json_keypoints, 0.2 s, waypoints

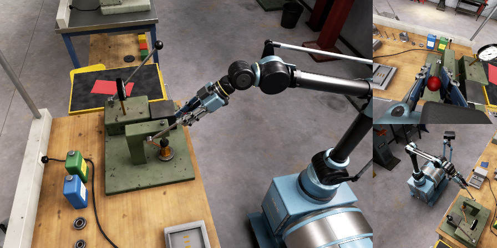R 350 717 349, -2 77 -63, 100 1 -1, 27. Camera -275 831 1059, 64 -13 -76, -20 -98 0
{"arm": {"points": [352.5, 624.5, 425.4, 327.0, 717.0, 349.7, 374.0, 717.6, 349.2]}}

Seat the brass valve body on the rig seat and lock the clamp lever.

{"arm": {"points": [353.5, 584.1, 356.4, 334.3, 675.8, 279.3, 371.0, 676.4, 279.6]}}
